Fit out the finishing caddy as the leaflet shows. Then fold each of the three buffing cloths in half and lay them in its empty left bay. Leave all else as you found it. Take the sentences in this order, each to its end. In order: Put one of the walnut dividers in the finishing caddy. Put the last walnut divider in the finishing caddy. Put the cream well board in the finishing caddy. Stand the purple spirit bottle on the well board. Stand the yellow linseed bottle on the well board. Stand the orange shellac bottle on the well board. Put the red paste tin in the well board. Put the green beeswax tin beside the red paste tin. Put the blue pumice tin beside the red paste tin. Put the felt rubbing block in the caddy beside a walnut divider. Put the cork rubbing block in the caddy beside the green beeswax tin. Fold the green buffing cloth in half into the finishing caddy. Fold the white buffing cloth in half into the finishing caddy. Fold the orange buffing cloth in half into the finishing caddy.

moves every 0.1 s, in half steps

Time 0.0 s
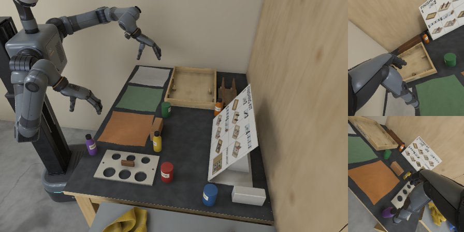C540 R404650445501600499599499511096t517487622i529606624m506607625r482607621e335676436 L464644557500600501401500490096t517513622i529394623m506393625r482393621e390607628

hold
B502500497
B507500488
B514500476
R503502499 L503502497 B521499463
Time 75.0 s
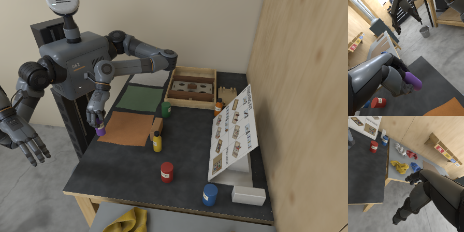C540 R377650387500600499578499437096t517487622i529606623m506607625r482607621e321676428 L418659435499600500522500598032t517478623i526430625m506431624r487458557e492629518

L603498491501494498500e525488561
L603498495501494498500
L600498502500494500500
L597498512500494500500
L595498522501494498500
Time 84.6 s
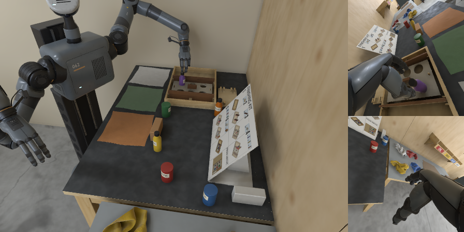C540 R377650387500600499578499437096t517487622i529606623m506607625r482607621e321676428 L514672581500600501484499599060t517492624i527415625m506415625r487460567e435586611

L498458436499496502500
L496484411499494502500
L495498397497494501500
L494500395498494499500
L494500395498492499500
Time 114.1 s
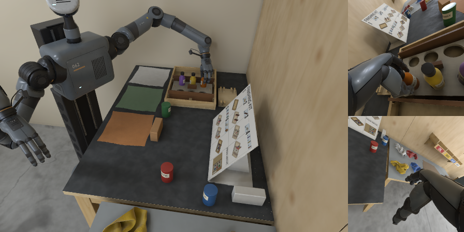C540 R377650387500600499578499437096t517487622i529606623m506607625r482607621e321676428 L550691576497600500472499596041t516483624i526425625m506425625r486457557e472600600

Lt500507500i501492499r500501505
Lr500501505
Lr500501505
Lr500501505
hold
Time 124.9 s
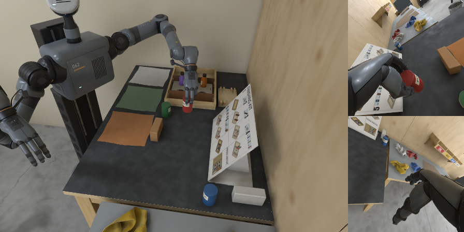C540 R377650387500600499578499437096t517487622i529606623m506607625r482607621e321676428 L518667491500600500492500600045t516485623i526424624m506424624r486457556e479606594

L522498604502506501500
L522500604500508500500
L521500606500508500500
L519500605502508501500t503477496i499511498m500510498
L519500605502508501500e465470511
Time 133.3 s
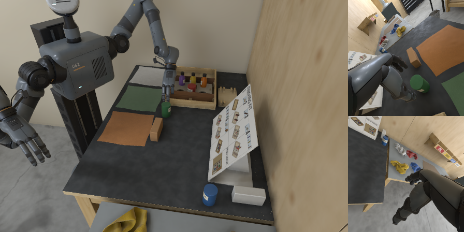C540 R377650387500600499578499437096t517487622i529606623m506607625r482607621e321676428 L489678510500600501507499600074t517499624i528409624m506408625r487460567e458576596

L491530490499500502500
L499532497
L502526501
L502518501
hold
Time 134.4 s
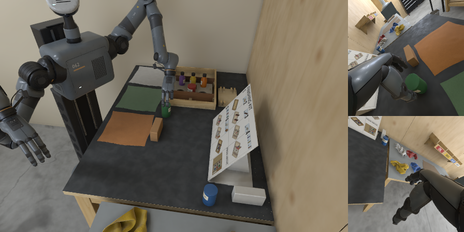C540 R377650387500600499578499437096t517487622i529606623m506607625r482607621e321676428 L489685509500600500507500600074t517499624i528409624m506408625r487460567e463579593

L497520501
L497526501501502498500
L500528500
L500524500
L500518500
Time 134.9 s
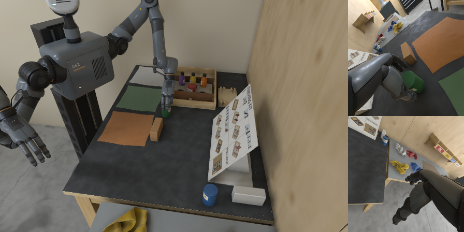C540 R377650387500600499578499437096t517487622i529606623m506607625r482607621e321676428 L489692509500600501508499600074t517499624i528409624m506408625r487460567e467582592

L500512500
hold
L500502500
hold
hold
Lt500498500i500504500m500502500
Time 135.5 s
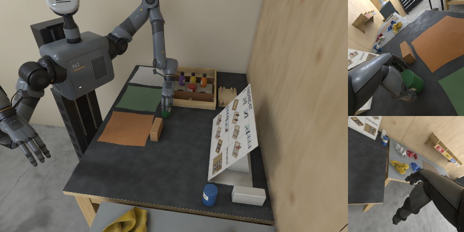C540 R377650387500600499578499437096t517487622i529606623m506607625r482607621e321676428 L489693509500600501508499600074t517499624i528409624m506408625r487460567e468583591

Lt500492500i499509500m500508500
Lt500488500i499513500m500512500
Lt500488500i499513500m500512500
Lt500489500i499507500m500512500
Lt500491500i500500501m500505500
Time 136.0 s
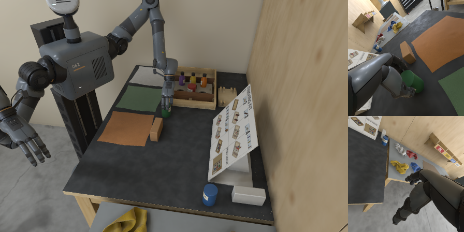C540 R377650387500600499578499437096t517487622i529606623m506607625r482607621e321676428 L489693509500600501508499600048t517487624i526422625m506423625r487460567e468583591

Lt500499500i500501500m500501499
Lt501492499i500506499m500505498r500500498
Lt501484497i499511498m500510497r500500497
Lt502479496i499512498m500511497
Lt502477496i499513498m500512497r500500497
Lr500500497
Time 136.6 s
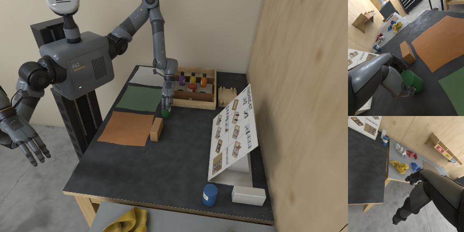C540 R377650387500600499578499437096t517487622i529606623m506607625r482607621e321676428 L489693509500600501508499600045t517485623i526424624m506424624r487460563e468583591

hold
Lr500500497
hold
L500498500
L500492500r500499498
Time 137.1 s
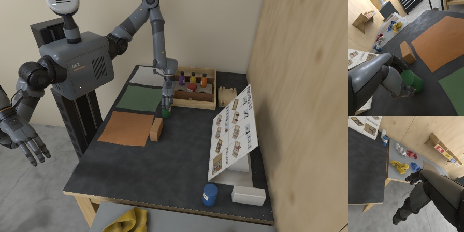C540 R377650387500600499578499437096t517487622i529606623m506607625r482607621e321676428 L489693509500600501508499600045t517486624i526424624m506424624r487460560e468583591

L500482500
L500470500
L504460500m500511498r500499498
L519452497
L533446495
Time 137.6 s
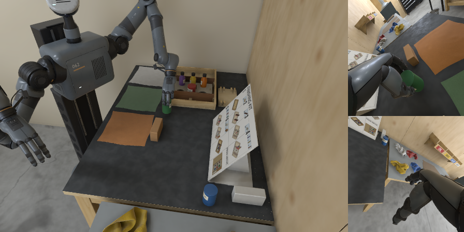C540 R377650387500600499578499437096t517487622i529606623m506607625r482607621e321676428 L490686509501600501508499600045t517486624i526424624m506424624r487458557e463580593

L546440494e490498509
L554434496e493500506
L561442505e499506508
L566454518e503512508
L571472533
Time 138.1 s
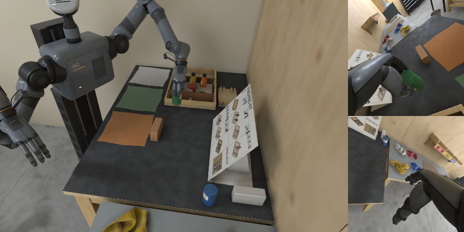C540 R377650387500600499578499437096t517487622i529606623m506607625r482607621e321676428 L506669510501600501507499600045t517486624i526424624m506424625r487458556e462581596

L576486547
L577494554
L577498558500500500500
L575498557
L574498559500498500500
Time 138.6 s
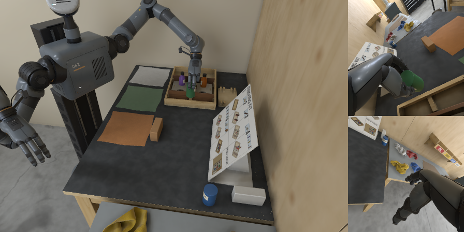C540 R377650387500600499578499437096t517487622i529606623m506607625r482607621e321676428 L526667525500600500508500600045t517486624i526424624m506424625r487458556e466588598

L570498564
L561498569
L551500573
L539502574
L533504569
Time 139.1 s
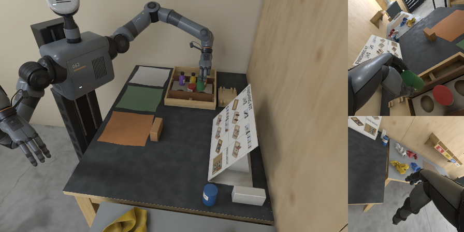C540 R377650387500600499578499437096t517487622i529606623m506607625r482607621e321676428 L542667544500600500507500600045t517486624i526424624m506424625r487458556e469594599

L526510560
L517522540
L511532525
L504538511
L501540503
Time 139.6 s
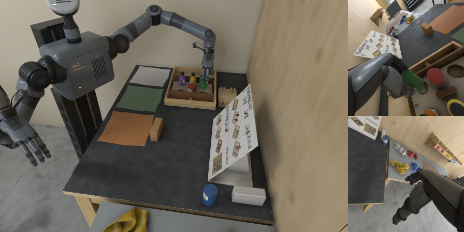C540 R377650387500600499578499437096t517487622i529606623m506607625r482607621e321676428 L546673554500600500507500600045t517486624i526424624m506424625r487458556e471598599

L500536500
L500530500
L500520500t501477495r500499500
L498514499
L500506500
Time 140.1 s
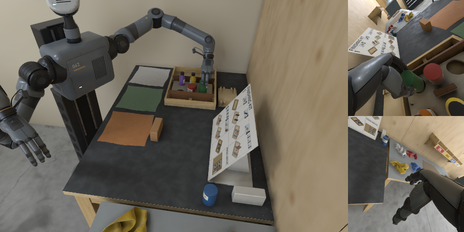C540 R377650387500600499578499437096t517487622i529606623m506607625r482607621e321676428 L546682554500600500507500600045t516486623i526424624m506424625r486457556e473602599

hold
hold
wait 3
L498500499
L499502497501500498500
L499506497503500499500
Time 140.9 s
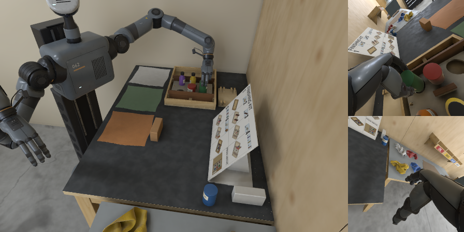C540 R377650387500600499578499437096t517487622i529606623m506607625r482607621e321676428 L546682554500600500507500600045t516486623i526424624m506424625r486457556e473602599

L497506497503500499500
L497506497
L500508500501500498500
L500508500
L500508500
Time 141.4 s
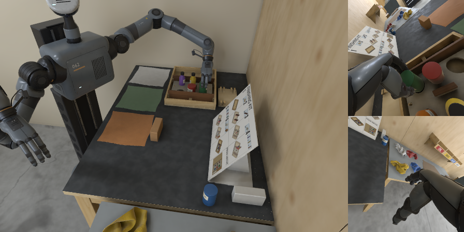C540 R377650387500600499578499437096t517487622i529606623m506607625r482607621e321676428 L546685554501600502507498600045t516485623i526424624m506424625r486457556e473603599

L500510500
L500510500
L498508499
L498508499
L498508499
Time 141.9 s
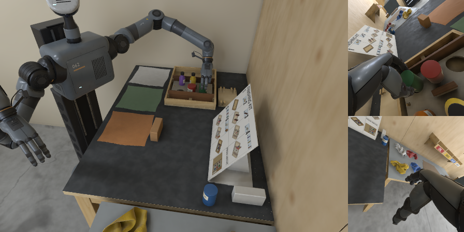C540 R377650387500600499578499437096t517487622i529606623m506607625r482607621e321676428 L546688553501600502507498600045t516485623i526424624m506424625r486457556e474604599

L500510500
L500510500
L500510500t503477496
L500508500
L498508499
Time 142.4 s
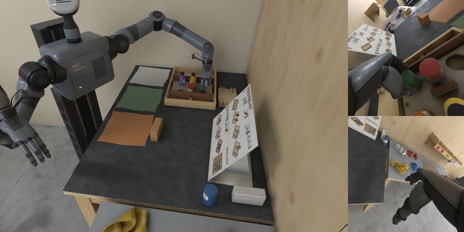C540 R377650387500600499578499437096t517487622i529606623m506607625r482607621e321676428 L546690553501600502507498600045t516486623i526424624m506424625r486457556e474606599

L497508501
L500506500
L500498500
hold
hold
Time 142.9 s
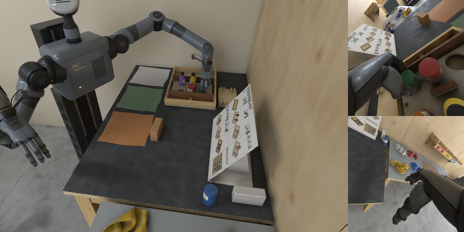C540 R377650387500600499578499437096t517487622i529606623m506607625r482607621e321676428 L546691553501600502507498600045t517486623i526424624m506424625r486457556e474606599

hold
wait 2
L500500500t501484498i499508499m500508498
Lt500495500i500502500m500502500
L499500502t500501500i500499500m500499500
Lt500501500i500499500m500499500
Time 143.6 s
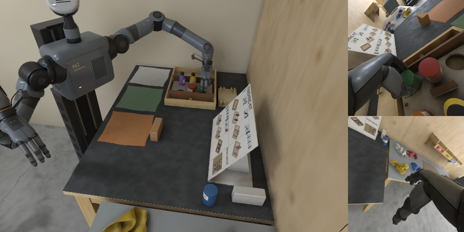C540 R377650387500600499578499437096t517487622i529606623m506607625r482607621e321676428 L546691553502600502507498600048t517487623i526423625m506423625r486457556e474606599

Lt500501500i500498500m500498500
Lt500502500i500498500m500498500
Lt500506500i501494500m500493500r500501502
Li501493500m500492500r500501505
Lt500503500r500501505
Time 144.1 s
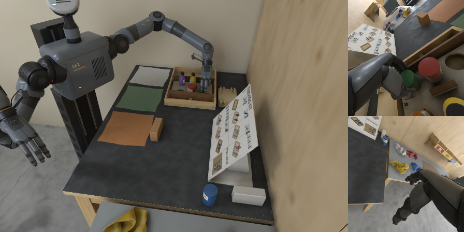C540 R377650387500600499578499437096t517487622i529606623m506607625r482607621e321676428 L546691554501600502507498600061t517493623i527416625m506415625r487458560e474606599

Lr500501505
Lr500501505
Lr500501505
hold
hold
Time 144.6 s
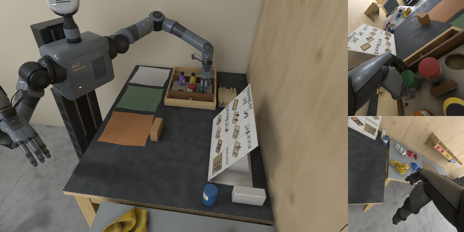C540 R377650387500600499578499437096t517487622i529606623m506607625r482607621e321676428 L546691554501600502507498600062t517493623i527414625m506414625r487460566e474606599

L500490500
L500478500
L500464500
L498454499
L499440497
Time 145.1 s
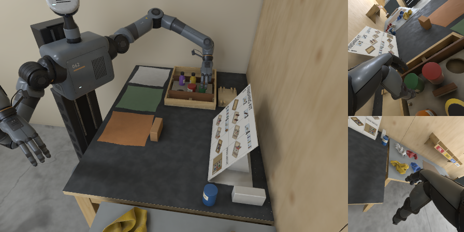C540 R377650387500600499578499437096t517487622i529606623m506607625r482607621e321676428 L546684554502600502507498600062t517493623i527414625m506414625r487460567e473602599

L498428495t500502500i500497500m500498499
L491426485500496500500t500508500i501492500m500492499
L482432472499492502500t500513500i501487500m500487500
L470442454499488502500t501515499i501485499m500484500
L462452437499484502500t501513498i501488499m500487500
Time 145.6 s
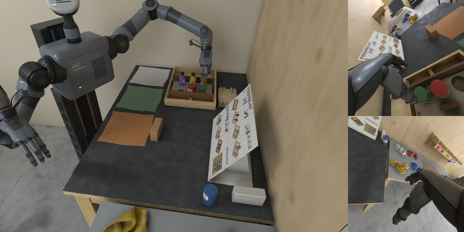C540 R377650387500600499578499437096t517487622i529606623m506607625r482607621e321676428 L541665545501600502499498600092t517507623i529399624m506398625r487460567e467590598

L458458431500482500500
L457460429500482500500t500504499i500497499
L455460428499482502500e472470499
L455462428499482502500e475484507
L458464431497482501500e479484502
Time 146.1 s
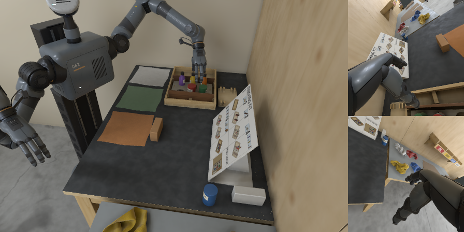C540 R377650387500600499578499437096t517487622i529606623m506607625r482607621e321676428 L530654526500600502482498598096t517513622i529398625m506393624r487460567e460580597

L460468437497482501500e482478496
L464470443499484502500e488486497
L466472448499488502500e492492499
L474476456498488499500e491490496
L478480462498490499500e492488492
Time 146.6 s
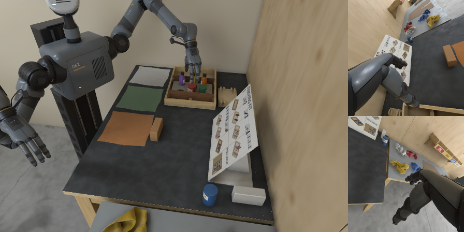C540 R377650387500600499578499437096t517487622i529606623m506607625r482607621e321676428 L521647511500600501469499595096t517513622i529398625m506393624r487460567e456576596

L481484470499492502500
L485486476499494502500
L488490482500494500500
L492494488
hold
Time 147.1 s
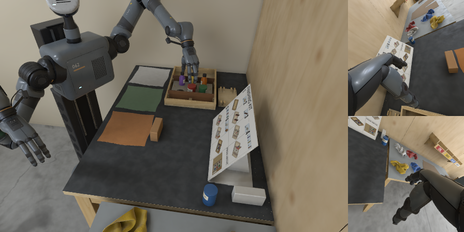C540 R377650387500600499578499437096t517487622i529606623m506607625r482607621e321676428 L517644506500600502465498593096t517513622i529398625m506393624r487460567e455574594

L499498497
hold
hold
hold
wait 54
B501500506
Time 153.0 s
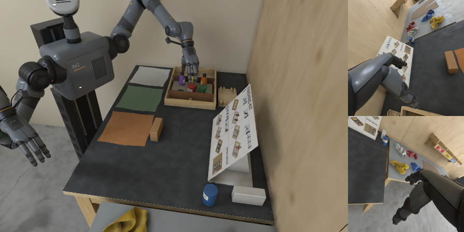C540 R377650387500600499578499438096t517487622i529606623m506607625r482607621e321676428 L517644506499600501465499594096t517513622i529397624m506393624r487460567e455574594

B503500515
B505500528
L504502502 B507500539
R504500500 L503502503 B509500549
B510501557
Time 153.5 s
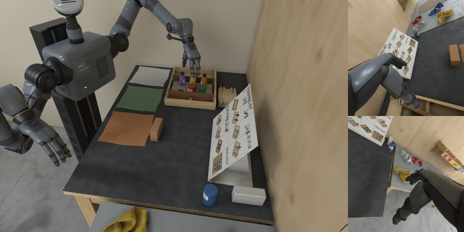C540 R397650386500600499586499448096t517487622i529606623m506607625r482607621e334676421 L521644523499600501453498588096t517513622i529397624m506393624r487460567e449574601

R502500501 B511501564
L499500502 B513501570
L499500502498498499500 B514501574
R502500501 B514501578
B514501579
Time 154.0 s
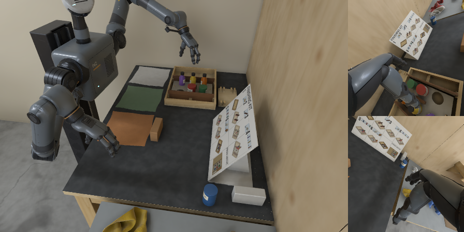C540 R434650392501600499596499471096t517487622i529606623m506607625r482607621e367676410 L520644555499600500432499573096t517513622i529396624m506393624r487460567e429574614

B514501579
B514501577
L499500502 B514501574
B513501569
B511501562
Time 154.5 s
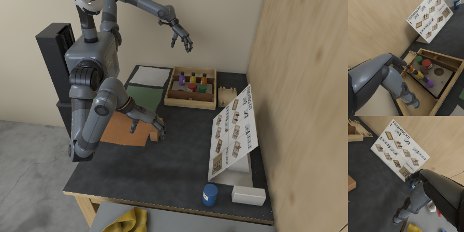C540 R477650413501600499600499501096t517487622i529606623m506607625r482607621e404676408 L509644594499600500413499549096t517513622i529396624m506393624r487460567e406574622

B510501554
L498498499 B509501545
L501498498 B507501536
R499500497 B504501525
L499500497 B502500514
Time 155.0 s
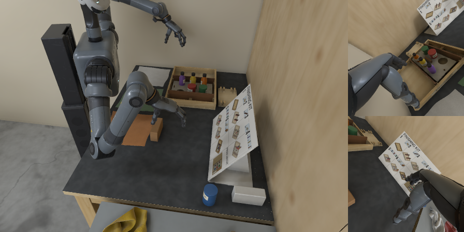C540 R494650426501600499599499515096t517487622i529606623m506607625r482607621e425676412 L500644610499600500407499536096t517513622i529396624m506393624r487460567e393574624

R495498498 L500498496500502500500
L499498497
hold
hold
hold
hold
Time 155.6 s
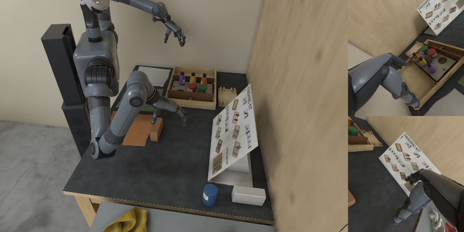C540 R493650426501600499599499516096t517487622i529606623m506607625r482607621e425676412 L500644610499600500407499537096t517513622i529396624m506393624r487460567e392574624

hold
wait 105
Rr500497501
Rr502477499
Rr505443481
Rr505440456
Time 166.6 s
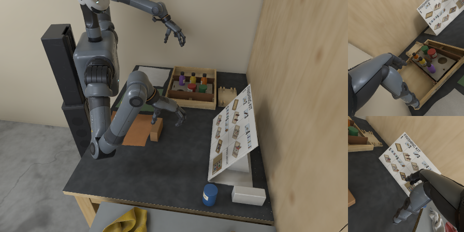C540 R493650426501600499599499516096t517487622i529606623m506607625r485579619e425676412 L500644610499600500407499537096t517513622i529395624m506393624r487460567e392574624

Rr502461451
hold
hold
Rr500500494
hold
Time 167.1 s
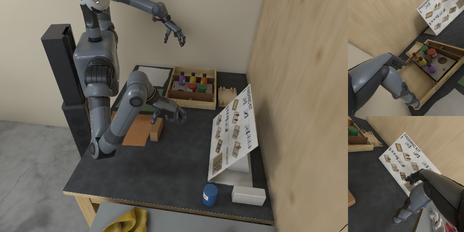C540 R493650426501600499599499516096t517487622i529606623m506607625r487540569e425676412 L500644610499600500407499537096t517513622i529395624m506393624r487460567e392574624

hold
Rr500500499
hold
R504498502501498498500
R508496506502494495500e498500499
R513496510506488492500e494500499
R518494514507486488500e494500499
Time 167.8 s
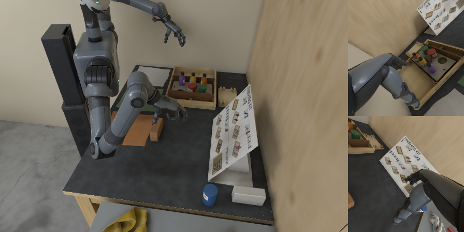C540 R495649427504600502598495520096t517487622i529606623m506607625r487540567e425676412 L500644610499600500407499537096t517513622i529395624m506393624r487460567e392574624

R522490519511484485500e494500499
R525486522513480481500e494500499
R529482524516478479500e493500501
R533476525520478474500e490500502
R534470526526478472500e488500501
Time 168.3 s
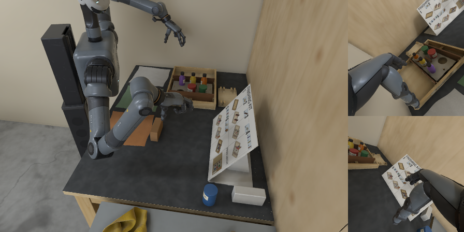C540 R503644434521596517590474536096t517487622i529606623m506607625r487540567e423676412 L500644610499600500407499537096t517513622i529395624m506393624r487460567e392574624

R535464524529480469500e487502501
R535456520532484466500e487502501
R537448510538490464500e486502502
R538442497543494462500e484502502
R541438481547502462500e483502503
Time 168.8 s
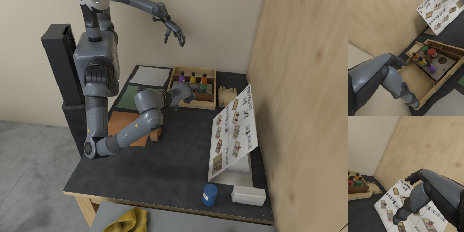C540 R512633440541579546573441535096t517487622i529606623m506607625r487540567e420676412 L500644610499600500407499537096t517513622i529395624m506393624r487460567e392574624

R545440458553510464500e483502503
R547444433556518468500e481502503
R548456405558528473500e481502503
R551476380560538478500e481502503
R551500354561546485500e481502505
